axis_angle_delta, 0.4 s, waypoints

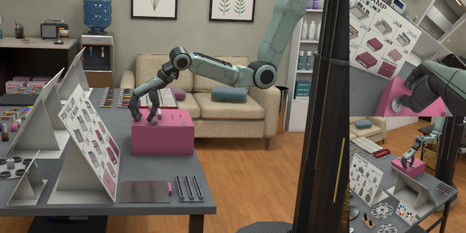R 660 83 138, 1 0 -100, 96 -27 1, 26, tips 19 38 147, 27 83 150, 5 83 150, -17 83 145. Base. Camera 697 1608 577, -10 -96 -27, -100 9 4

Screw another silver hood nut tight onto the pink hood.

position: -1.8 0.1 -0.3; rotation: -0.37 0.68 0.63 0.3; gripper: 4.4; thumb: -0.1 -1.9 0.3; index: 0.1 -0.1 -0.1; middle: 0.0 0.0 0.0; ring: 0.0 0.0 0.0
base: 0.0 0.0 0.0
